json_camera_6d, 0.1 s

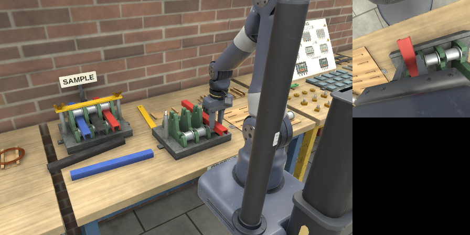R 156 26 1049, 0 87 50, -87 25 -43, 28. Base. Camera 633, 0 -87 -50
{"arm": {"position": [0.156, 0.026, 1.049], "rotation": [0.500, 0.434, -0.749, -0.866, 0.248, -0.434], "gripper": 0.028}, "base": [0.000, 0.000, 0.000]}

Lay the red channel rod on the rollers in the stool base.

{"arm": {"position": [0.156, 0.026, 1.049], "rotation": [0.501, 0.434, -0.749, -0.866, 0.247, -0.436], "gripper": 0.048}, "base": [0.000, 0.000, 0.000]}
